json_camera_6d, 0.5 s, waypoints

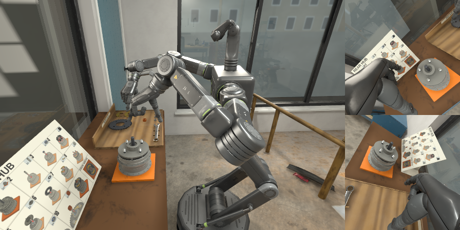R -224 -52 1056, 0 90 44, -31 41 -86, 71, tips 15 -12 123, 15 106 123, 6 43 75, -10 40 66, -21 39 59. L -105 14 708, 1 90 43, 99 4 -10, 72, tips 15 12 123, 15 -106 124, 6 -43 74, -10 -40 66, -21 -39 60. Base. Camera 617, 0 -90 -43
{"right": {"position": [-0.224, -0.052, 1.056], "rotation": [0.952, 0.137, -0.274, -0.306, 0.414, -0.857], "gripper": 0.071, "thumb": [0.015, -0.012, 0.123], "index": [0.015, 0.106, 0.123], "middle": [0.006, 0.043, 0.075], "ring": [-0.010, 0.040, 0.066], "little": [-0.021, 0.039, 0.059]}, "left": {"position": [-0.105, 0.014, 0.708], "rotation": [0.110, -0.431, 0.896, 0.994, 0.043, -0.101], "gripper": 0.072, "thumb": [0.015, 0.012, 0.123], "index": [0.015, -0.106, 0.124], "middle": [0.006, -0.043, 0.074], "ring": [-0.010, -0.040, 0.066], "little": [-0.021, -0.039, 0.060]}, "base": [0.000, 0.000, 0.000]}

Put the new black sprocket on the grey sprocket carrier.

{"right": {"position": [-0.237, -0.055, 1.086], "rotation": [0.926, 0.152, -0.346, -0.378, 0.403, -0.833], "gripper": 0.039, "thumb": [0.015, 0.008, 0.124], "index": [0.015, 0.078, 0.125], "middle": [0.006, 0.043, 0.075], "ring": [-0.010, 0.040, 0.066], "little": [-0.022, 0.039, 0.058]}, "left": {"position": [-0.127, -0.002, 0.773], "rotation": [0.091, -0.451, 0.888, 0.996, 0.037, -0.084], "gripper": 0.043, "thumb": [0.015, -0.007, 0.125], "index": [0.015, -0.085, 0.126], "middle": [0.006, -0.043, 0.075], "ring": [-0.010, -0.041, 0.066], "little": [-0.021, -0.039, 0.060]}, "base": [0.000, 0.000, 0.000]}
